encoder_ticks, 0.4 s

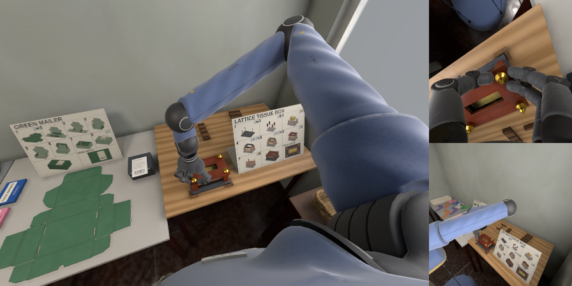R joints 97 26 -113 132 -71 -8 139, 501 -62 928, -1 0 -100, 58 82 0, 23, tips 0 -24 158, 15 22 160, -15 22 160. Torso joints 774. Base. Head -19 48. Camera 131 -31 1588, 63 -22 -75, -33 -94 0
3156,2344,761,3554,1242,1956,3628,23,0,-24,158,15,22,160,-15,22,160,774,0,0,2048,1828,2593

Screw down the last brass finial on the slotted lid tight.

3172,2339,744,3553,1259,1961,3135,23,0,-24,158,15,22,161,-15,22,160,773,0,0,2048,1828,2593
